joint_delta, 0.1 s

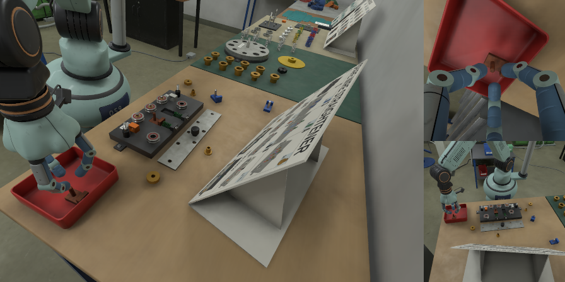R joints 48 24 94 9 56 -56, 334 -378 72, 0 0 -100, 100 5 0, 22, tips 0 -19 147, 17 9 147, -16 10 147. Torso joints 224. Base. Camera 650 -495 423, -26 68 -68, 88 45 12

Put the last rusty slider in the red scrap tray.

R478456545497497525499t500500500i500500500m500500500 B500500500
